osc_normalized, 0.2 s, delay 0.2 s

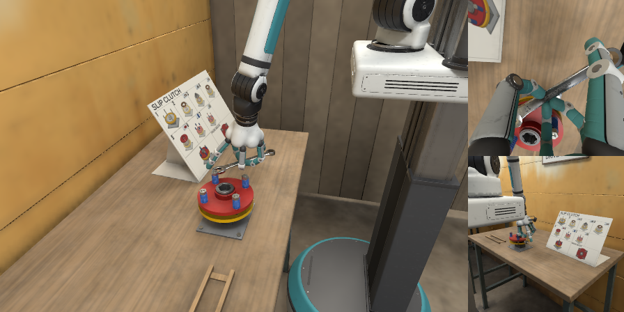R 442 253 116, 13 -13 -98, -72 67 -19, 13, tips 0 -16 134, 94 -31 143, 8 12 133, -7 12 133, -94 -31 143. Base. Camera 216 975 591, 28 -81 -51, -95 -30 -4

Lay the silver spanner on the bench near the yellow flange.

[-0.014, -0.022, 0.015, 0.000, 0.000, 0.000, 0.99, 0.000, 0.000, 0.000, 0.000, 0.000, 0.000, 0.000, 0.000, 0.000, 0.000, 0.000, 0.000, 0.000, 0.000, 0.000, 0.000, 0.000, 0.000]
